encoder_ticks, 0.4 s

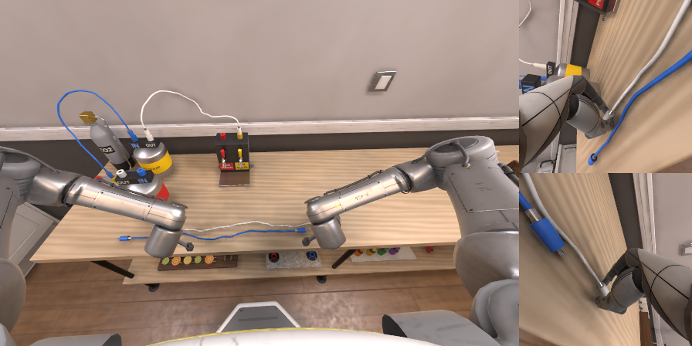R joints 66 54 -105 126 -161 100 -89, 448 -316 15, 4 -58 -82, 100 0 5, 13, tips 15 29 134, 17 70 135, 7 47 80, -11 44 71. L joints 69 58 -111 126 -164 93 -88, 456 353 15, 6 57 -82, -100 2 -6, 3, tips 16 -36 133, 17 -64 134, 7 -47 77, -11 -43 69. Torso joints 786. Base. Camera 132 -4 664, 68 -4 -73, -5 -100 0
2801,2658,849,3479,212,3182,1040,13,15,29,134,17,70,135,7,47,80,-11,44,71,2833,2711,788,3478,184,3108,1051,3,16,-36,133,17,-64,134,7,-47,77,-11,-43,69,786,0,0,2048

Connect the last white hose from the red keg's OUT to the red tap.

2798,2657,848,3475,206,3179,1044,0,16,33,134,18,62,136,7,47,80,-11,43,70,2830,2710,787,3474,180,3105,1053,0,19,-61,123,21,-43,125,7,-47,72,-11,-44,64,785,0,0,2048
